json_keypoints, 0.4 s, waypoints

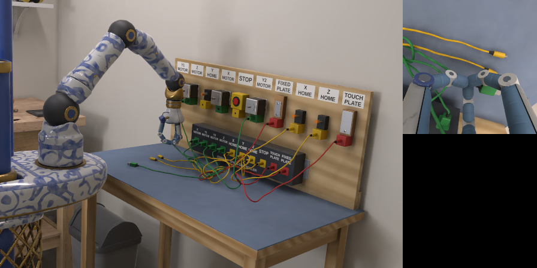R 566 66 75, 0 0 -100, 9 100 0, 0, tips 0 -11 130, 6 0 133, -8 1 134. Base. Camera -685 -1463 582, 66 72 -23, 74 -66 7
{"arm": {"points": [567.0, 66.6, 194.6, 565.5, 56.2, 74.6, 567.3, 76.4, 74.6], "thumb": [0.0, -11.0, 130.4], "index": [5.8, 0.2, 133.5], "middle": [-7.6, 1.1, 133.6]}, "base": [0.0, 0.0, 0.000]}

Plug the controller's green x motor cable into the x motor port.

{"arm": {"points": [552.6, 61.4, 225.3, 551.1, 51.1, 105.3, 552.9, 71.1, 105.3], "thumb": [0.0, -7.2, 128.1], "index": [-5.6, -3.1, 125.4], "middle": [5.2, -2.8, 124.4]}, "base": [0.0, -0.1, 0.000]}
